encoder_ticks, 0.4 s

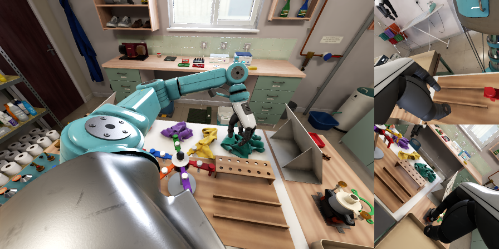R joints 68 65 -40 110 99 -84 -14, 420 -273 467, 0 0 -100, 54 84 0, 9, tips 15 29 124, 15 64 125, 6 43 74. L joints 65 60 -54 96 111 -89 -54, 403 274 361, -12 2 -99, 2 100 2, 18, tips 15 -24 125, 15 -70 126, 7 -43 74. Torso joints 463. Base. Head 58 41. Camera 71 72 729, 40 64 -65, 85 -52 0
2820,2787,1594,3303,3180,1097,1885,9,15,29,124,15,64,125,6,43,74,2785,2726,1431,3140,3313,1040,1430,18,15,-24,125,15,-70,126,7,-43,74,463,0,0,2048,2712,2512

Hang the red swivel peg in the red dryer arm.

done
